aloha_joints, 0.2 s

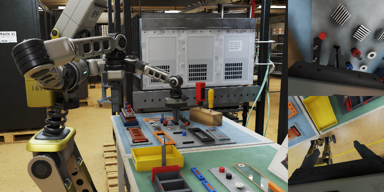R joints -8 105 32 134 -63 96 -129, 273 -298 231, 0 0 -100, 0 -100 0, 110. L joints 94 34 -113 69 -79 71 -48, 548 244 28, 0 0 -100, -99 -16 0, 4. Torso joints 430. Base. Camera 347 -1241 424, 2 98 -17, 100 -2 -2
[1.634, 0.599, -1.981, 1.207, -1.377, 1.241, -0.845, 0.04, -0.147, 1.825, 0.567, 2.341, -1.101, 1.678, -2.252, 1.00, 0.430, 0.000, 0.000, 0.000]

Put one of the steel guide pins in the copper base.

[1.654, 0.606, -1.975, 1.219, -1.372, 1.261, -0.842, 0.00, -0.146, 1.823, 0.567, 2.342, -1.101, 1.679, -2.252, 1.00, 0.430, 0.000, 0.000, 0.000]
